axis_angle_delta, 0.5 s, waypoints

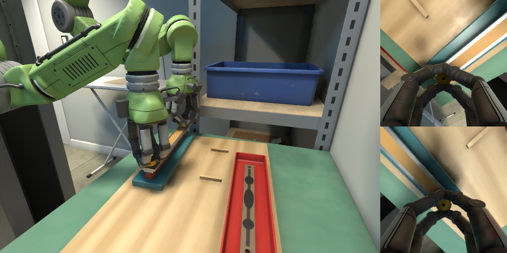R 438 -156 71, 0 0 -100, 72 -69 0, 0, tips 20 -2 146, 18 4 145, -18 4 146, -18 -2 144. L 457 74 71, 0 0 -100, -74 -68 0, 0, tips 20 2 145, 18 -4 145, -18 -2 145, -18 4 144. Base. Camera 598 -518 297, -18 91 -37, 98 19 -1

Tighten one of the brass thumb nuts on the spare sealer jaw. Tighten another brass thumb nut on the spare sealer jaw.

right position: 0.0 0.1 0.1; rotation: 0.01 0.01 1.00 12.8; gripper: 2.6; thumb: -0.1 -1.8 0.1; index: 0.0 1.7 0.1; middle: 0.0 1.8 0.1; ring: 0.0 -1.9 0.3
left position: 0.0 0.0 0.1; rotation: 0.00 -0.01 1.00 13.3; gripper: 2.7; thumb: -0.1 2.0 0.2; index: 0.0 -1.7 0.3; middle: 0.0 -1.9 0.1; ring: 0.0 1.6 0.3
base: 0.0 0.0 0.0
